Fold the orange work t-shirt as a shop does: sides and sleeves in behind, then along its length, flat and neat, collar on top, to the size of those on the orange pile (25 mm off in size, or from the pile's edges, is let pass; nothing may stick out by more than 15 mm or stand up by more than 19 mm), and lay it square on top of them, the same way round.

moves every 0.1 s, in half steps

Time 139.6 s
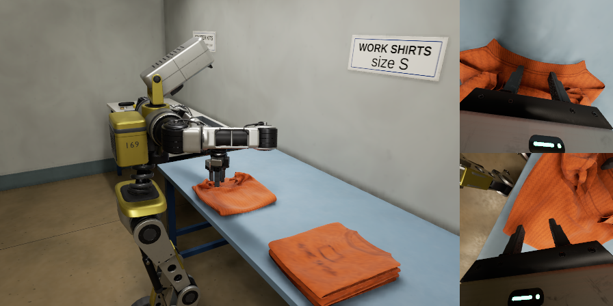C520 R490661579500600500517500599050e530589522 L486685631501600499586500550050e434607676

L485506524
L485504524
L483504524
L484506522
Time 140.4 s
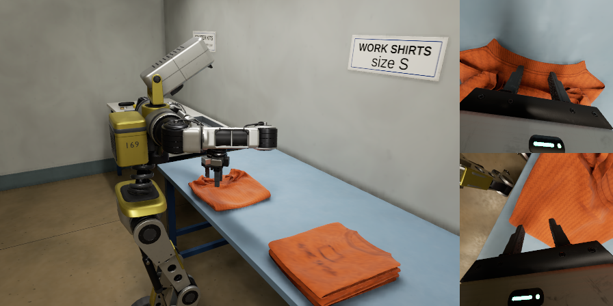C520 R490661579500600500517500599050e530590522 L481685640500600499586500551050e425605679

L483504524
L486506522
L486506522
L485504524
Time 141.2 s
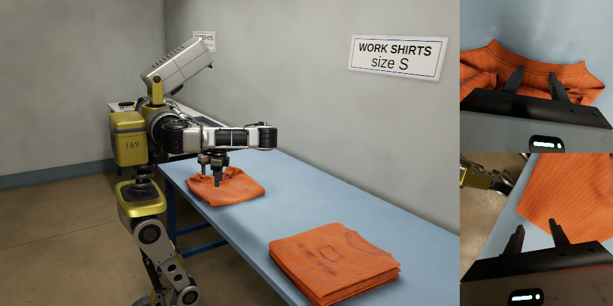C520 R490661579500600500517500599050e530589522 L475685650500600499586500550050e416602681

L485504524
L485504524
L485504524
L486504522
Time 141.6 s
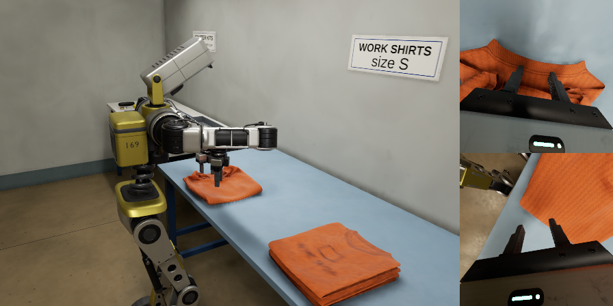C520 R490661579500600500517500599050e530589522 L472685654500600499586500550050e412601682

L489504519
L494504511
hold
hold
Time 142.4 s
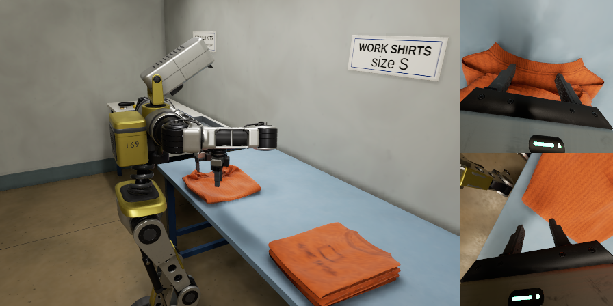C520 R490661579500600500517500599050e530590522 L471682657500600500590500544080e409600682

L499466504500522500500
L502462505500526500500
L506458506500528500500
L509456505499530502500
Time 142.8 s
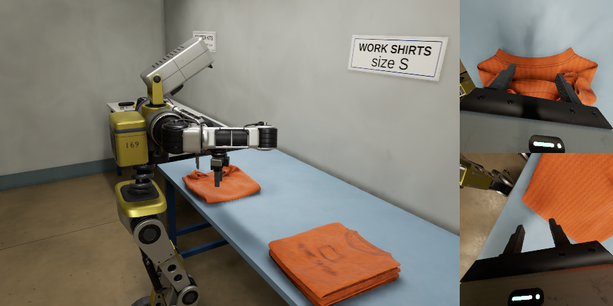C520 R490661579500600500517500599050e530589522 L471674658500600500597500525080e407597682

L514454507500532500500
L520454509500534500500
L524458509500534500500
L531462509500532500500
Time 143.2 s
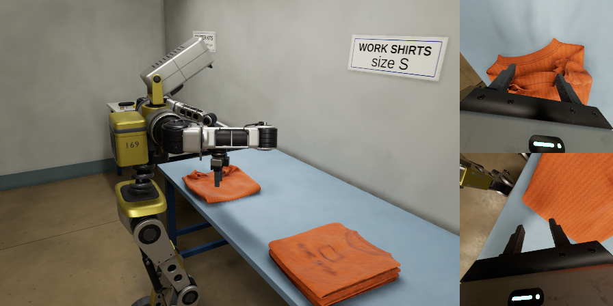C520 R490661579500600500517500599050e530589522 L476664660500600500600500500080e409594683

L536466507500532500500
L540474506500532500500
L543482505502532501500
L542488502502532501500
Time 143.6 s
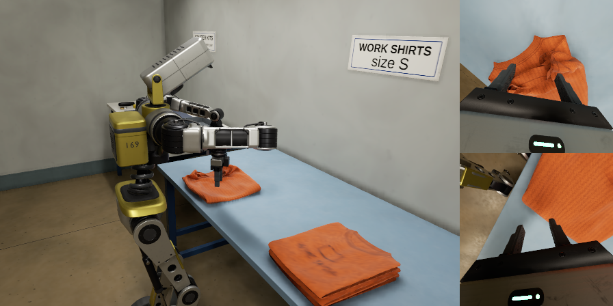C520 R490661579500600500517500599050e530589522 L485659661500600500597501475080e416593683

L542492500500530500500e544492495
L541494498500526500500
L537496498500524500500
L532498499500520500500
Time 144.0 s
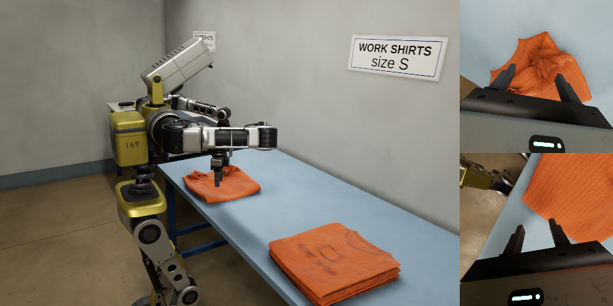C520 R490661579500600500517500599050e530589522 L493657661499600500590501456080e425592681

L528500499500516500500
L517500500500510500500
hold
hold
hold
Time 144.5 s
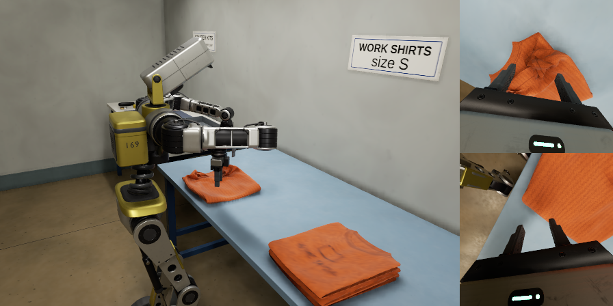C520 R489661579500600500517500599050e530589522 L496657660499600500587501451080e428592680

L503500499 B500500501
R499500502 L503500497 B500500503
R499500504500498500500 L506500496500502500500 B500500506
R498500506 L508500496 B500500510
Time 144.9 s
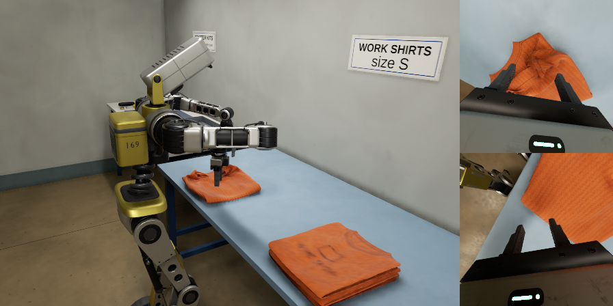C520 R489661580500600500515500599050e530589523 L496657661499600500587501451080e428593680

R498500506500498500500 L509500493500504500500 B500500513
R495500507500496500500 L512500490 B500500515
R496500505 L518500488500504500500 B500500517
R498500506500498500500 L523500486500506500500 B500500519
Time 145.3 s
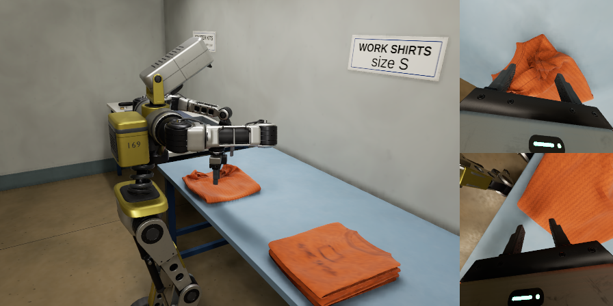C520 R487661585500600500508500600050e531590529 L494657662499600500588501453080e425593680

L525500482500508500500 B500500521
R498500504 L526500481500508500500 B500500522
R498500504500498500500 L529500480500508500500 B500500522
L533500478500508500500 B500500522
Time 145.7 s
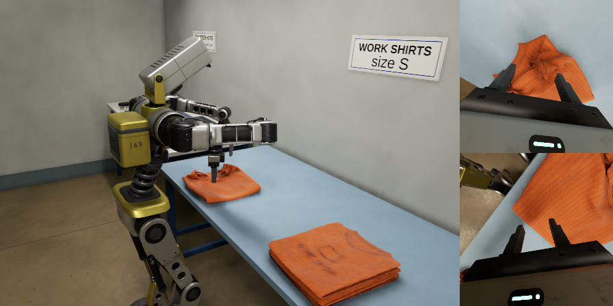C520 R484661590500600500500500600050e532590538 L493657663499600500589501453080e424593678

L533502479501508498500 B500500521
L532502478501508498500 B500500520
R501500498 L531500480500508500500 B500500518
R502500497500502500500 L530498480500508500500 B500500516
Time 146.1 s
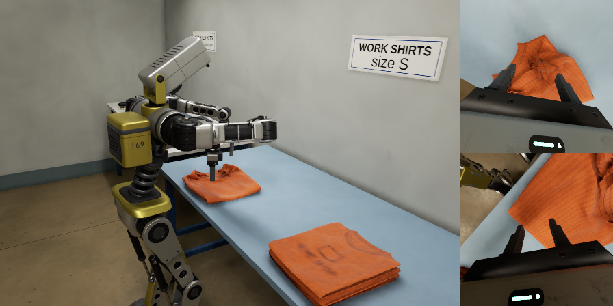C520 R482661593500600500494500600050e533590544 L494658663499600500588501453080e423594676

R502500497 L527500481500508500500 B500500514
R503500495500502500500 L524500484500506500500 B500500511
R503500495500502500500 L520500486500504500500 B500500508
R504500493500504500500 L517500487500504500500
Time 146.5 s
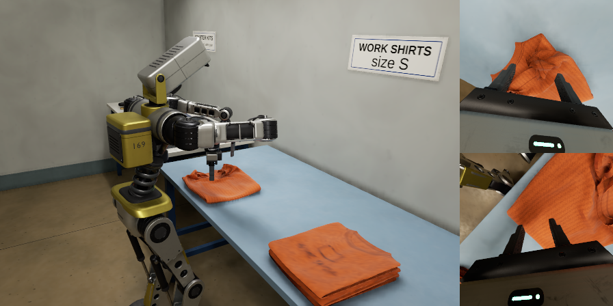C520 R481661594500600500493500600050e534590547 L495657661499600500588501452080e425595674

R504500493 L513500491500504500500 B500500501
R505500496500502500500 L511500493
R502500497 L508500495500502500500
hold
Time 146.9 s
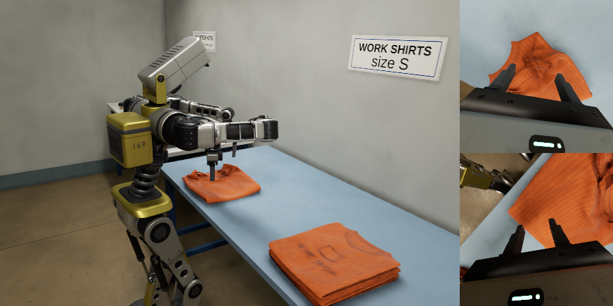C520 R482661593500600500494500600050e534590546 L497658660499600500587501450080e427595672

R501500498500502500500 L501500498
hold
hold
hold
R495498508500496500525 L501502498500504500500
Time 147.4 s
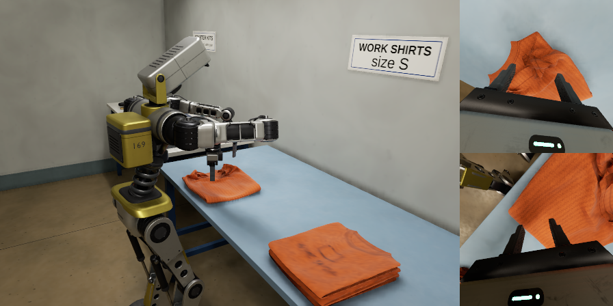C520 R482661593500600500495500600050e534590546 L497658660499600500587501450080e427595672

R488494519500492500500 L502506497500508500500
R482492524500490500500 L502508494500510500500
R482490529500490500500 L502510494500510500500
R481490530500488500500 L504510493500512500500
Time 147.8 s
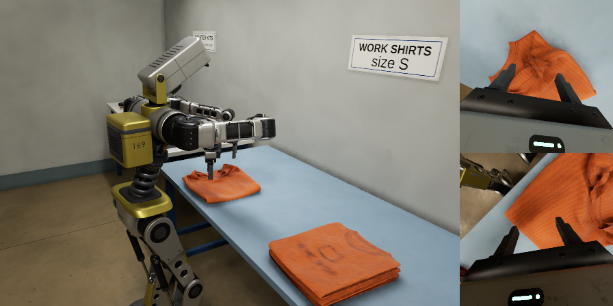C520 R479659598500600500488500599075e532589551 L498659659499600500583501444080e428596672

R480490532500486500500 L504510493500512500500
R478492536500486500500 L503512492500514500500
R475492539500486500500 L503512492500516500500
R473492540500484500500 L502514494500516500500
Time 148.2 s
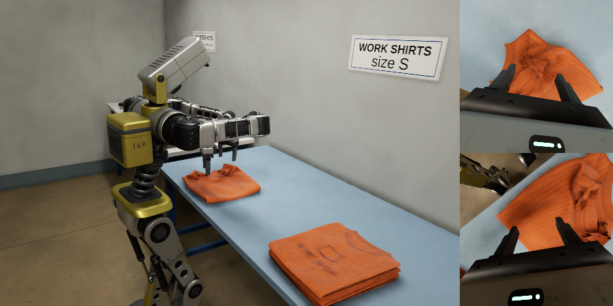C520 R474657606500600500478500598075e527589559 L499661657499600501577501436080e429597671

R473494540500484500500 L502514494500516500500
R473496542502484501500 L503516495498516499500
R472500544502482501500 L502516497498516499500
R472504544500482500500 L501516498500518500500
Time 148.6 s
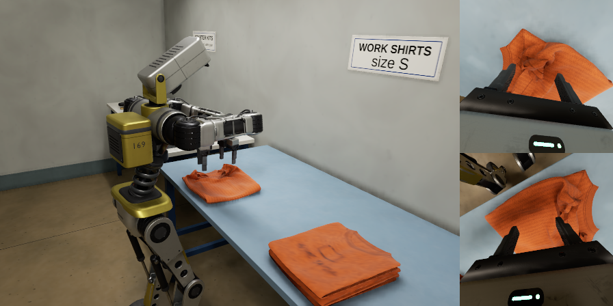C520 R468656615500600500466500594075e521589567 L499665656499600500568500427080e430599671

R472506544500482500500 L501516498501518498500
R472510544500484500500 L501516498501516498500
R474514545502484501500 L501516498500516500500
R475520543502482501500 L500516500500516500500
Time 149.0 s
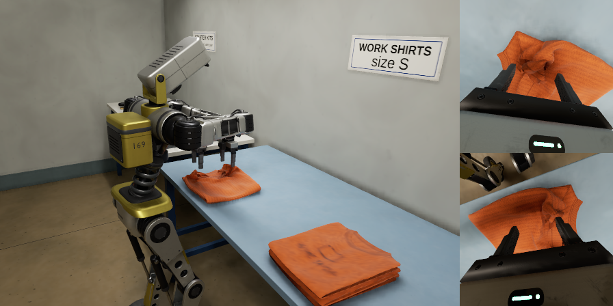C520 R462658625500600500454500589075e512591575 L499668656500600500558500418080e430600670

R477524540501484498500 L500518500500516500500
R480528532501484498500 L500516500500516500500
R484532525502484501500 L500516500500516500500
R492534516502486501500 L500516500500514500500
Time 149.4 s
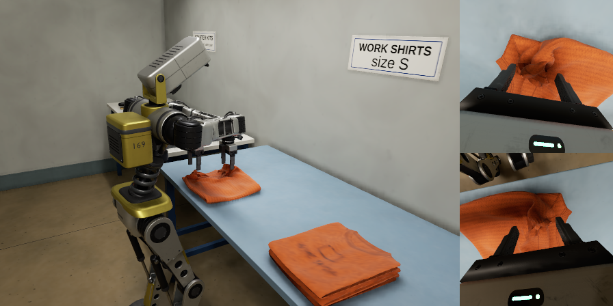C520 R458665632500600500443500582075e505595580 L499672656500600500547500412080e430602670

R496536510500486500500 L499514502500514500500
R498536503500488500500 L501512503500512500500
R501536498500490500500 L501512503498510499500
R502532497500490500500 L500510500498510499500
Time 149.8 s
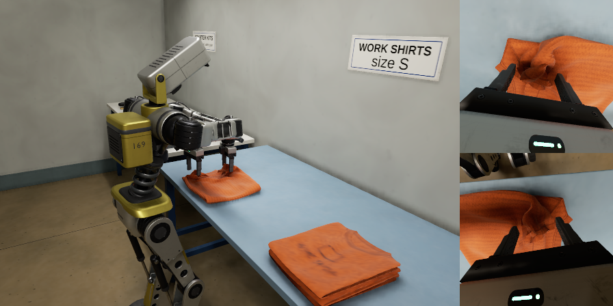C520 R457673633500600500436500576075e503599580 L499675656500600500539500408080e430603669

R502526497500492500500 L499508502500508500500
R501516498
R500506500500498500500 L500502500500502500500
hold
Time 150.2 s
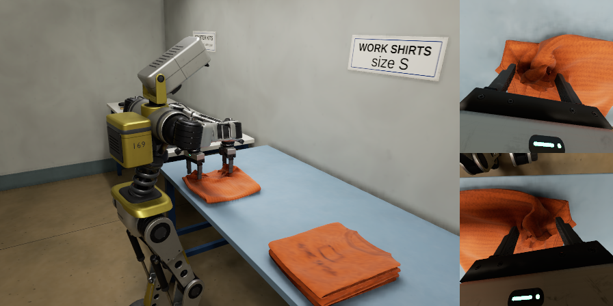C520 R458676633500600500433500574075e502601580 L499676656500600500535500406080e430604669

hold
R500500500502500501460 L500500500500500500460
R500500500502500501460 L500500500500500500460
R500500500500500500460 L500500500500500500460
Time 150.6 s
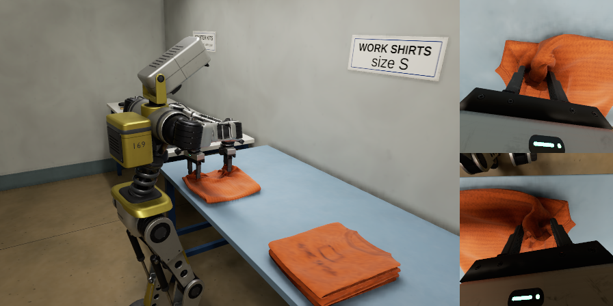C520 R458676633500600500432499574039e503601580 L499676656500600500535500406040e430604669

R500500500500500500461 L500500500500500500490
L500500500500500500490
L500500500500500500490
L500500500500500500490
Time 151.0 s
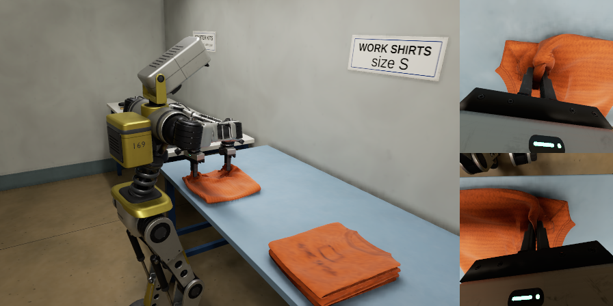C520 R458676633500600500432499574005e503601580 L499676656500600500535500406020e430604669

L500500500500500500490
L500500500500500500491
L500500500500500500495
hold
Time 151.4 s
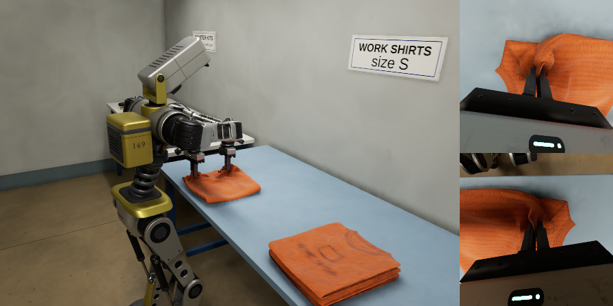C520 R458676633500600500432499574005e503601580 L499676656500600500535500406005e430604669

hold
hold
hold
L500500500500500500490
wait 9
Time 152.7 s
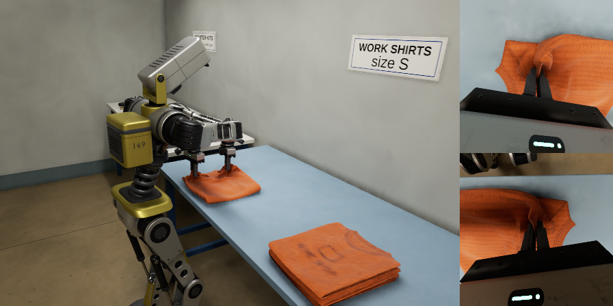C520 R458676633500600500432499574005e503601580 L499676656500600500535500406004e430604669

R499486497500502500500 L501488498500498500500
R500474496 L501474498498498499500
R502468497500502500500 L501466498498498499500e496478507
R502464497500504500500 L501464498498496499500
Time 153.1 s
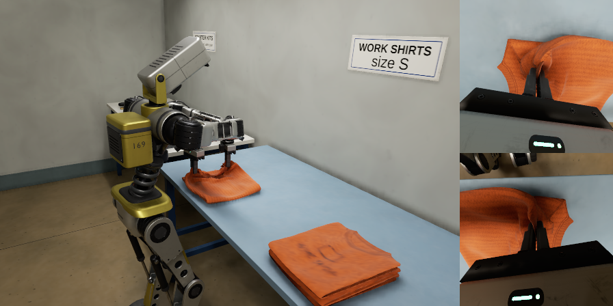C520 R458671632500600501433499575005e504599580 L499671656501600499536499407004e430601670

R502460494502504501500 L501460498498496499500
R502460494502504501500 L502458497497496501500
R503456492 L503456495497496501500
R506454490500504500500 L505454492497496498500
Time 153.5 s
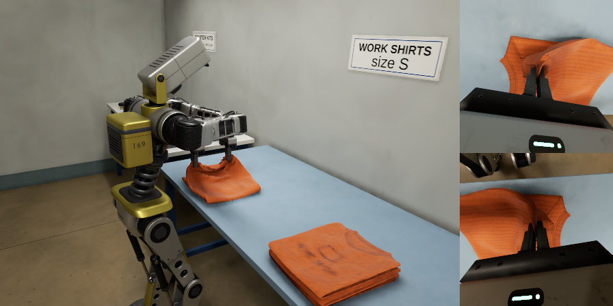C520 R458661631499600502435498576005e507593578 L500661655501600497539497408004e429597671

R506452487501506503500 L507452488
R507452485501506503500 L507452485497496501500
R509450482502504501500 L512450481496496500500
R511448479502504501500 L514450478496496500500
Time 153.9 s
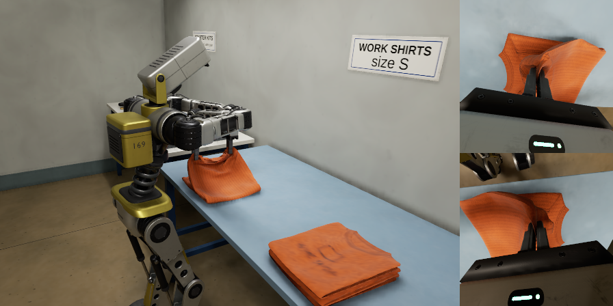C520 R460650627498600503438496579005e512588575 L502651651502600494542494409004e430593671

R515448476502506501500 L516448475497496498500
R517450473501506503500 L515448472497494498500e519472493
R519452470499506502500 L518450468497494498500
R520452468500506500500 L520452468496494500500
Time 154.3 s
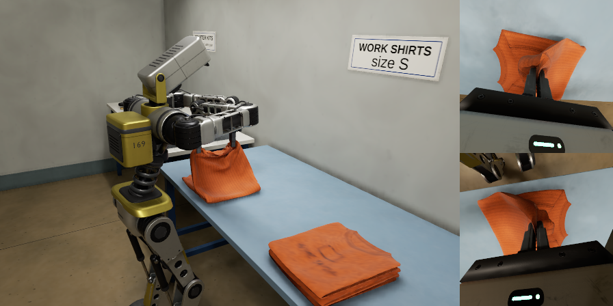C520 R464639621497600504442495581005e518582570 L506639645504600492545491411004e434588670

R520452465502506501500 L522454464496496500500
R522454462502506501500 L522456462497496498500
R523458460501506503500 L524456458497494498500
R524458458501506503500 L524458458496494500500
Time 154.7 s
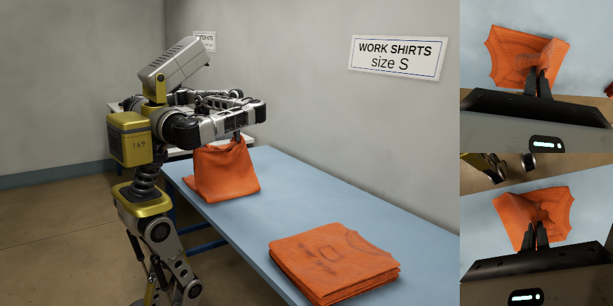C520 R469629612496600506446493584005e524576562 L510630636505599489548488413004e439584666

R527460458500506500500 L527460458497494498500
R526462455500506500500 L529462454497494498500
R528464452501506503500 L528466452497496498500e529478473
R529466450501506503500 L528466452497496498500
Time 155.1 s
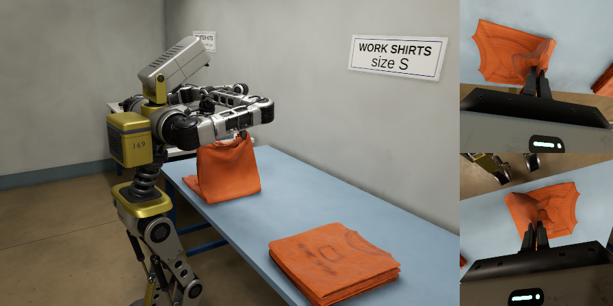C520 R475621602495600507450492586005e530573552 L517621626507599487551486415004e446580661

R529468450502506501500 L529468450497494498500
R528472452502506501500 L531472451497494498500
R528478452 L531478451497494498500
R529482450499506502500 L529482450497496498500
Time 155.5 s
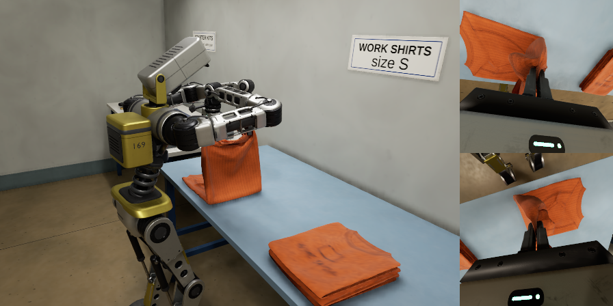C520 R481615591495600508453490588005e535571539 L523616615508599485554483418004e453577653

R528488452500506500500 L528488452495496497500
R527494453502506501500 L528494452495494497500
R526500455e513504435 L527500453e525494464
R528504456501504503500 L527506458498496499500e525496464
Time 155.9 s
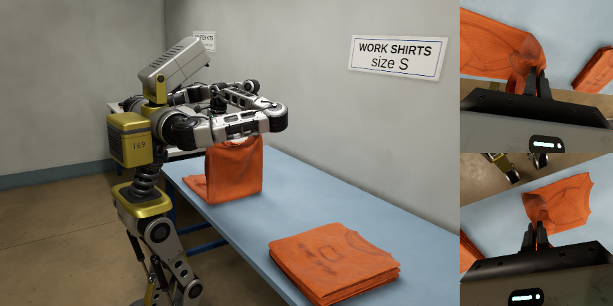C520 R487614581494599510456489589005e538572525 L529615605510598483557480420004e459576645

R526508459502506501500 L526510459497496498500e524500466
R523512460500506500500 L525514461496496500500
R522516462500504500500 L521514463497496498500
R520516465501504503500 L520516465497496498500
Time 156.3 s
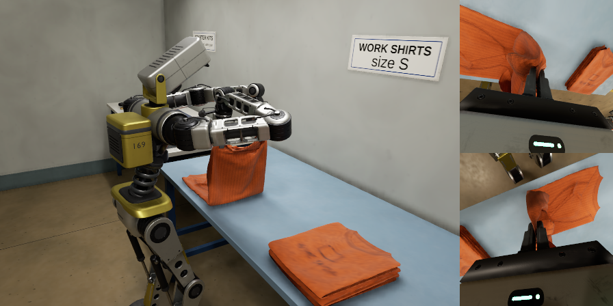C520 R492617572494599511460488591005e539576512 L534618596511597481559478422004e463577638

R518516468 L520516468498496499500
R518516471500504500500 L518516471498496499500
R517516473500504500500 L516516475
R514514478 L514514478498498499500
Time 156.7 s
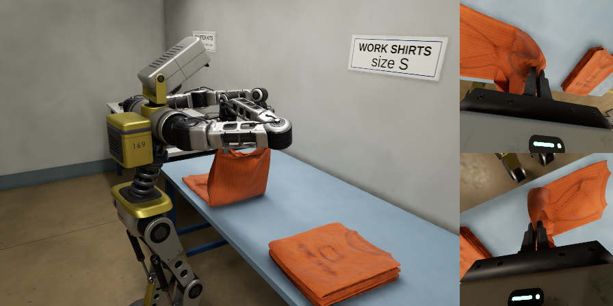C520 R496621566493599511462487592005e538579501 L538621590512597480560477424004e466579632

R509508486500502500500 L509508486498498499500
hold
hold
hold
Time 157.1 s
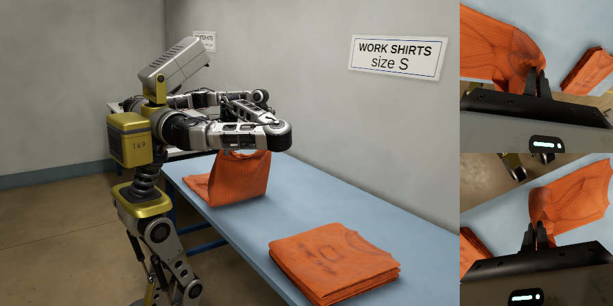C520 R497621565494599511462487592005e538580498 L539622589512597479561476424004e467579630

hold
hold
B500500499
L499500502 B500500498
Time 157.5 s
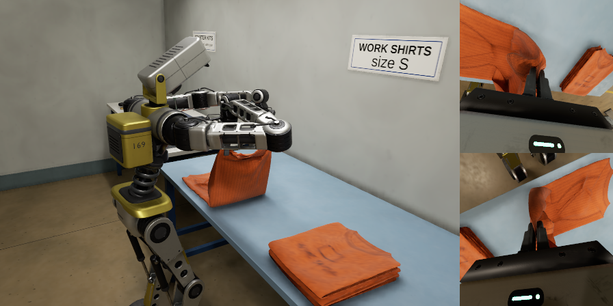C520 R497621565494599511463487592005e538580498 L539622589512597479561476424004e467579630

R499500502 L499500502500498500500 B500500497
L500500504 B500500496
R500500504500498500500 L499500506 B500500495
R500500504 L499500506500498500500 B500500494
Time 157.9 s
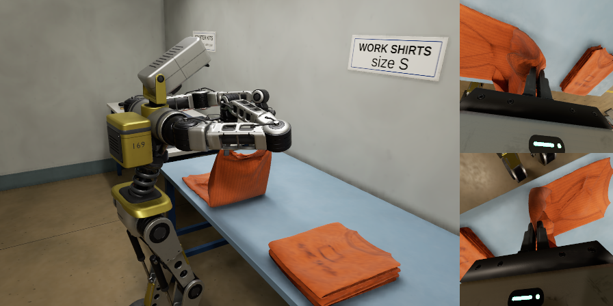C520 R497621564494599511463487592005e537580498 L539622588512597479560476424004e468580631

R500500504 L499500506 B500500493
R500500504502498501500 L498498508500498500500 B500500492
R499500506 L497498510500498500500 B500500491
R498500508500498500500 L497500512500496500500 B500500491
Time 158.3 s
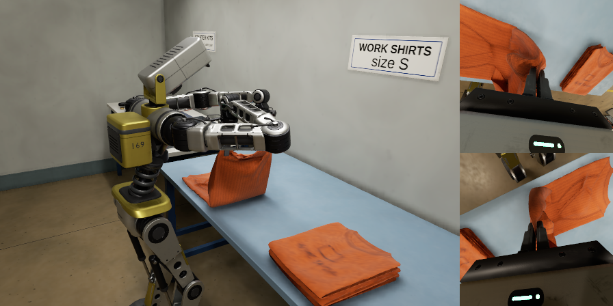C520 R497621564493599512464486592005e536580496 L539622587512597479560476423004e469580631

R497500510500496500500 L495500516 B500500490
R499500511500496500500 L496500516500496500500 B500500489
R500500509500496500500 L496500516500496500500 B500500488
R500500509500496500500 L495500518500494500500 B500500487
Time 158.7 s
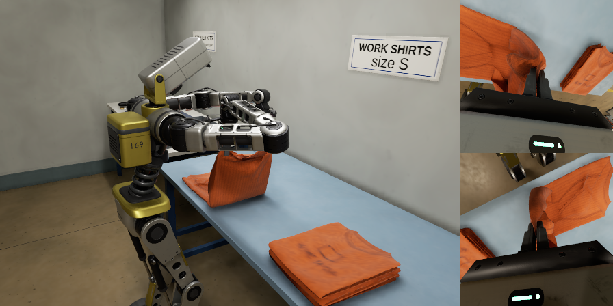C520 R497621563494599512464487592005e535580495 L539622587512597480559477423004e470580633

R498500512500496500500 L494500520 B500500486
R497500514500496500500 L494500520500496500500e490492519 B500500485
R497500514500494500500 L494500521500494500500e488494523 B500500484
R497498514500494500500 L493498523498494499500 B500500484
